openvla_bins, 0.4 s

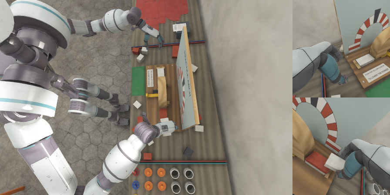R 129 191 859, 11 26 96, 99 -15 -7, 49, tips 21 22 153, 30 90 155, 6 91 154. L 58 -388 1021, 12 61 78, -98 -3 18, 75, tips 22 -10 153, 30 -105 154, 5 -106 154. Base. Camera 1024, -11 -30 -95

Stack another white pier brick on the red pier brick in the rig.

121 90 154 125 134 146 72 128 128 128 128 128 128 128 128 128 110 64 119 154 134 153 160 128 128 128 128 128 128 128 128 128 128 128 128
